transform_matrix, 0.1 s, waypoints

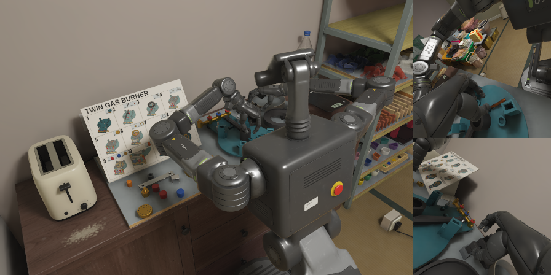R 551 -275 107, 39 33 -86, 65 56 51, 48, tips 15 15 124, 23 79 126, 6 78 125, -10 40 66, -21 39 60. L 386 -112 119, 0 -2 -100, 58 81 -1, 6, tips 15 -32 124, 16 -62 125, 6 -43 73, -10 -40 65, -21 -39 59. Base. Camera -426 557 847, 71 -40 -59, -53 -85 -5
right matrix: -0.651 0.653 0.387 0.551 0.759 0.563 0.328 -0.275 -0.003 0.507 -0.862 0.107; gripper: 0.048; thumb: 0.015 0.015 0.124; index: 0.023 0.079 0.126; middle: 0.006 0.078 0.125; ring: -0.010 0.040 0.066; little: -0.021 0.039 0.060
left matrix: -0.815 0.580 0.004 0.386 0.580 0.815 -0.015 -0.112 -0.012 -0.010 -1.000 0.119; gripper: 0.006; thumb: 0.015 -0.032 0.124; index: 0.016 -0.062 0.125; middle: 0.006 -0.043 0.073; ring: -0.010 -0.040 0.065; little: -0.021 -0.039 0.059
base: 0.000 0.000 0.000

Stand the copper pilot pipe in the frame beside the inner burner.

right matrix: -0.651 0.654 0.386 0.551 0.759 0.562 0.328 -0.276 -0.003 0.506 -0.862 0.108; thumb: 0.015 0.015 0.125; middle: 0.006 0.079 0.125; ring: -0.010 0.041 0.066
left matrix: -0.789 0.615 -0.003 0.384 0.615 0.789 -0.003 -0.110 0.000 -0.004 -1.000 0.104; gripper: 0.009; thumb: 0.016 -0.030 0.124; index: 0.015 -0.065 0.126; middle: 0.006 -0.043 0.074; ring: -0.010 -0.040 0.066; little: -0.021 -0.039 0.060
